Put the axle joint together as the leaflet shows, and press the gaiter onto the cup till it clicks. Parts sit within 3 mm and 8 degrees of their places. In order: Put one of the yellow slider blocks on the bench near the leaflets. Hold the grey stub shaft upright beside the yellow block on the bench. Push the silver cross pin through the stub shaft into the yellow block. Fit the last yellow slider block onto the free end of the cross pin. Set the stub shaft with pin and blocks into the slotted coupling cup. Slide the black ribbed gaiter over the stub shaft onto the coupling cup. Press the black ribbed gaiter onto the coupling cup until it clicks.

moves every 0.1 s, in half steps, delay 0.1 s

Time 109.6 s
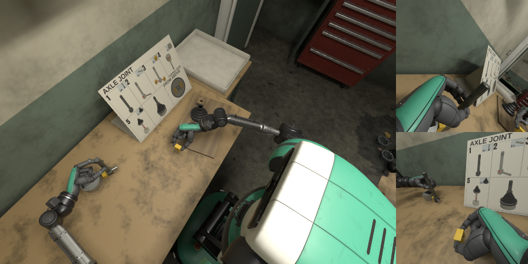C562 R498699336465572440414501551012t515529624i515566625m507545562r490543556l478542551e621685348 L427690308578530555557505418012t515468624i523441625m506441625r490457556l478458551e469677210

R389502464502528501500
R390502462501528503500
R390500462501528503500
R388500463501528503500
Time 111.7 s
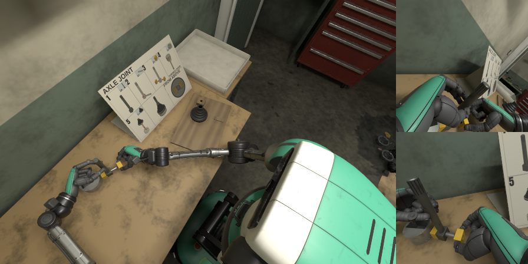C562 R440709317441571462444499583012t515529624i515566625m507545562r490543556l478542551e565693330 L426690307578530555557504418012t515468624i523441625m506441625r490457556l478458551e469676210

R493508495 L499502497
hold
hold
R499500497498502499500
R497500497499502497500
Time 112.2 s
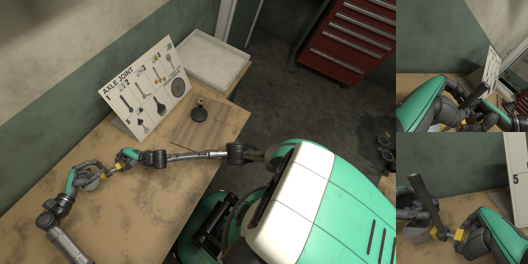C562 R439711316441572463445498583012t515529624i515566625m507545562r490543556l478542551e563692328 L425690307579529554556503417012t515468624i523441625m506441625r490457556l478458551e468676211

R492500494
R489498491
R485498489
R485498489
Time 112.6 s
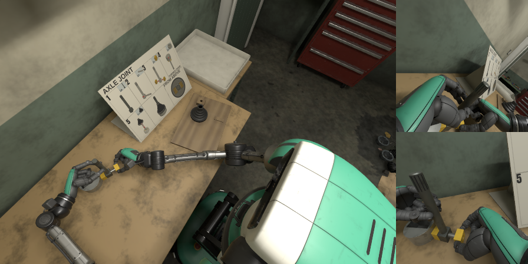C562 R437711315442573463445499584012t515529624i515566625m507545562r490543556l478542551e561692327 L425690307579529554556503417012t516468624i523441625m506441625r490457556l478458551e468676211

R485498489
R487498490
R492498494
R495498496 L500498500
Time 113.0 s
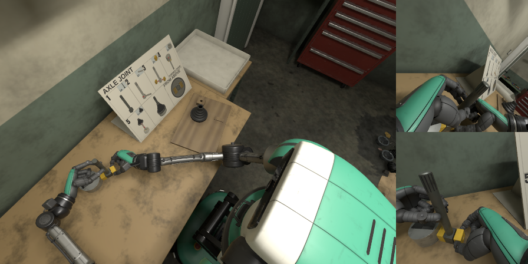C562 R434711313442573463445499584012t515529624i515566625m507545562r490543556l478542551e558691325 L425690307579529554556503417012t516468624i523441625m506441625r490457556l478458551e468676211

hold
R499498497 L500498500
hold
hold
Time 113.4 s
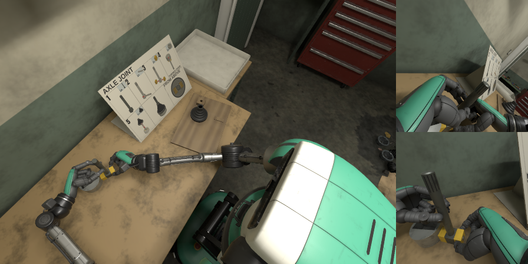C562 R433711312442573463445499584012t515529624i515566625m507545562r490543556l478542551e557690324 L425690307579529554556503417012t516468624i523441625m506441625r490457556l478458551e468676211

hold
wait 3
Rt501507499i501492498
Rt500499500i500499500
Ri500501500
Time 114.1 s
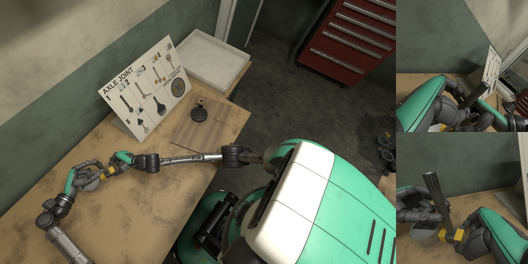C562 R433711312442573463445499584012t515528624i515566625m507545562r490543556l478542551e557690324 L425690307579529554556503417012t516469624i523441625m506441625r490457556l478458551e468676211

Rt500499500i500502500
Rt500499500i500502500
Rt500498500i500503500
Rt500491500i500508500m500499504r500500503l501498502
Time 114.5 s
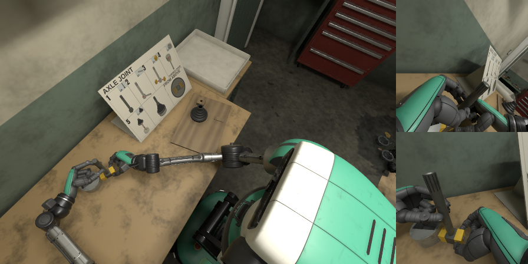C562 R433711312442573463445499584016t514526624i515569625m507545562r490543556l478542551e557690324 L425690307579529554556503417012t516469624i523441625m506441625r490457556l478458551e468676211

Rt500486500i500512500m500498507r500499503l500499503
Rt501489500m499499508r500498507l501498506
Rm499500506r500499504l500499504
Rm500500505r500500504l500500502
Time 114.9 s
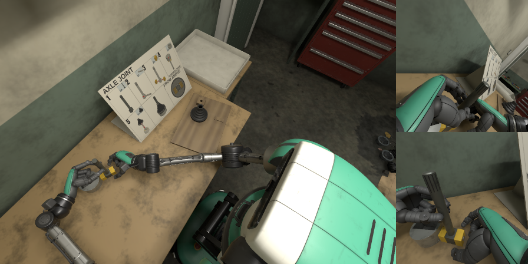C562 R433711312442573463445499584034t515513624i515581625m506544570r490541561l478540556e557690324 L425690307579529554556503417012t516469624i523441625m506441625r490457556l478458551e468676211

Rt500499500m500500503r500500502l500500502
Rr500500502
Rr500500502
Rl501500501
Rl501500501 Lt502480493i499510496
Rr500499501
hold
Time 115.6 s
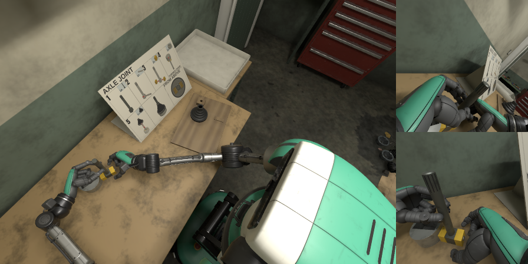C562 R433711312442573463445499584035t515512624i515581625m506544574r490541565l479539559e557690324 L425690307579529554556503417012t516469624i524441625m506441625r490457556l478458551e468676211

R505488504
R515472511
R523458517
R532454522500498500500e519496532
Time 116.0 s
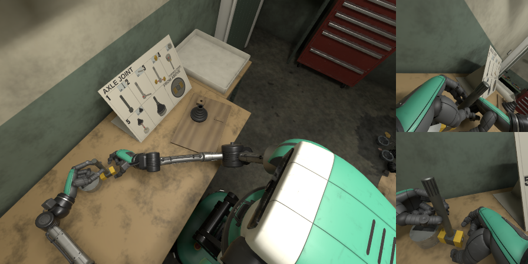C562 R434708313442573463445499584035t515512624i515581625m506544574r490540566l479539559e558690325 L425690307579529554556503417012t516468624i524441625m506441625r490457556l478458551e468676211

R542456533498492499500e531492550
R557460550500486500500e549488569
R570464565500482500500e565486576
R579464575498480499500e577484574
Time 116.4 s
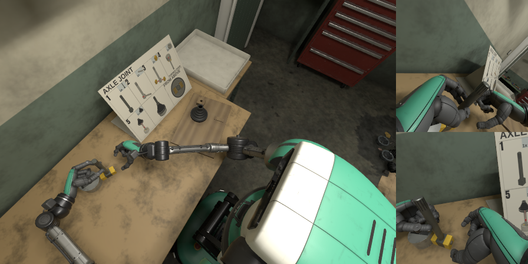C562 R443699321444573460441499581035t515512624i515582625m506544574r490540566l479539559e565689335 L425690307579529554556503417012t516468624i524441625m506441625r490457556l478458551e468676211

R584464577498478499500e583478570
R584464577500476500500e585470567
R584464579500476500500
R584464579497476501500
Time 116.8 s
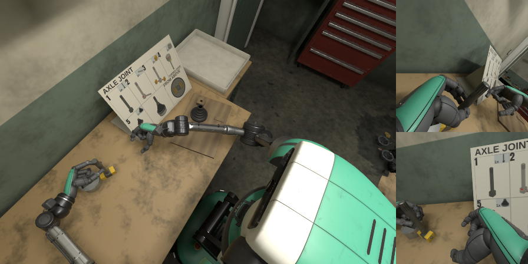C562 R461691337451573452430500571035t515512624i515582625m506544574r490540566l479539559e582684351 L425690307579529554556503417012t516468624i524441625m506441625r490457556l478458551e468676211

R585466580497478501500
R585470580500478500500
R586476583500476500500
R586482585500476500500
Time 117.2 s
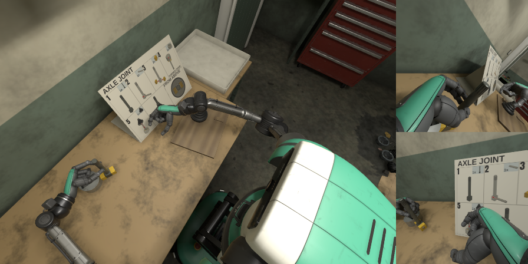C562 R479684353459572444419500558035t515512624i515582625m506544574r490540566l479539559e600676360 L425690307579529554556503417012t516468624i524441624m506441625r490457556l478458551e468676211

R586488585498476499500
R586490583498476499500
R586492583500476500500
R586494583500478500500
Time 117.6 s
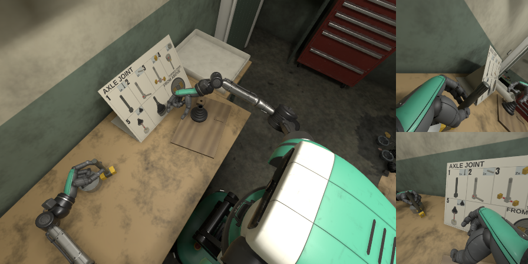C562 R498681371470572437410500543035t515512624i515582625m506544574r490540566l479539559e611670362 L425690307579529554556503417012t516468624i524441624m506441625r490457556l478458551e468676211

R585494580500478500500
R584494579500476500500
R573500568498480499500
R556512548498484499500
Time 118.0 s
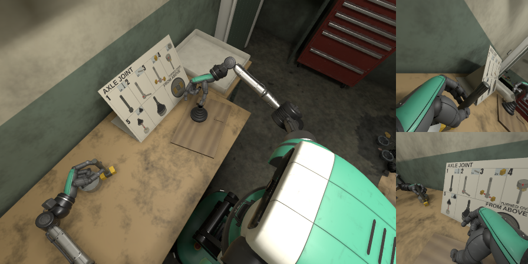C562 R518679388481571433404500527035t515512624i515582625m506544574r490540566l479539559e613667364 L425690307579529554556503417012t516468624i524441624m506441625r490457556l478458551e468676211

R535524524501490498500
R513532501
R502530490
hold
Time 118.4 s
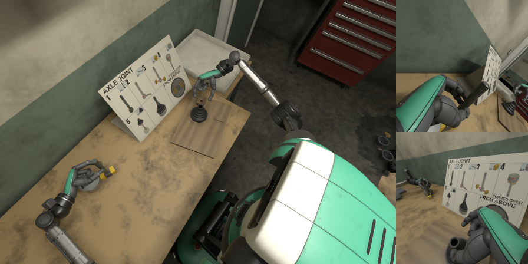C562 R526684394486571431402500519035t515512624i515582625m506544574r490540566l479539559e612666364 L425690307579529554556503417012t516468624i524441624m506441625r490457556l478458551e468676211

hold
hold
R499512491500498500500
R498524484
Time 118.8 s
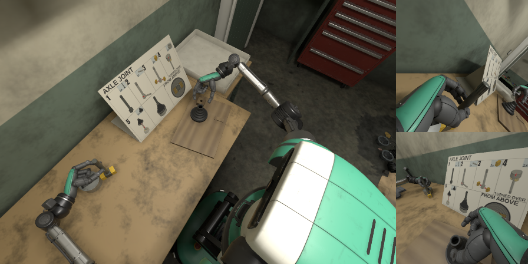C562 R526686393487571431402500519035t515512624i515582625m506544574r490540566l479539559e613667364 L425690307579529554556503417012t516468624i524441624m506441625r490457556l478458551e468676211

R496528483
R497524486
R498524488
R499520491
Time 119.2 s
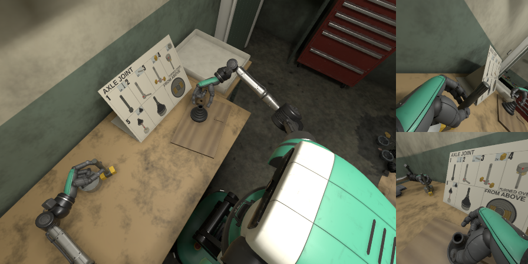C562 R525691390487571431402500518035t515512624i515582625m506544574r490540566l479539559e614669362 L425690307579529554556503417012t516468624i524441624m506441625r490457556l478458551e468676211

R501512494e504498500
hold
hold
R502500501497500501500
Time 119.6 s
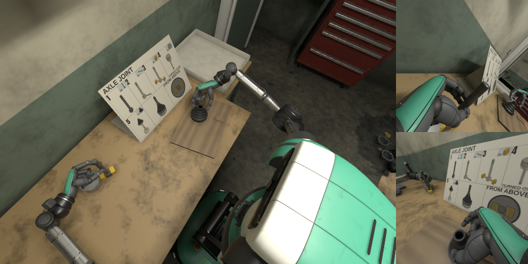C562 R525694388487571431402500518035t515512624i515582625m506544574r490540566l479539559e615669362 L425690307579529554556503417012t516468624i524441624m506441625r490457556l478458551e468675211

hold
R500498500500500500500
Rt500503500i500497500
Rt500505500i500495500
